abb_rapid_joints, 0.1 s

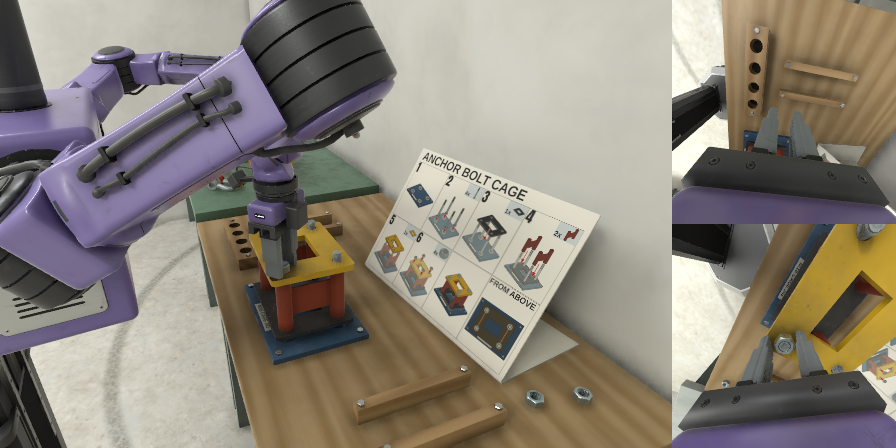R joints 127 30 59 127 90 76 -65, 352 -70 163, 0 0 -100, 80 61 0, 34. L joints 127 67 58 112 -43 -106 -21, 459 306 212, 0 0 -100, 100 -9 0, 20. Torso joints 744. Base. Camera 145 -677 538, 41 80 -43, 89 -46 -1
T_ROB_R: MoveAbsJ [127.0,30.5,59.2,127.2,89.8,75.9,-65.4], vmax, fine, tool0;
T_ROB_R: g_MoveTo 34.3;
T_ROB_L: MoveAbsJ [126.6,67.3,58.4,112.3,-42.9,-106.0,-20.9], vmax, fine, tool0;
T_ROB_L: g_MoveTo 20.2;
Set_torso [744.5];
Set_base [0.0,0.0,0.0];

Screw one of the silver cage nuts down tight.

T_ROB_R: MoveAbsJ [126.8,30.5,59.3,127.1,89.7,76.1,-106.0], vmax, fine, tool0;
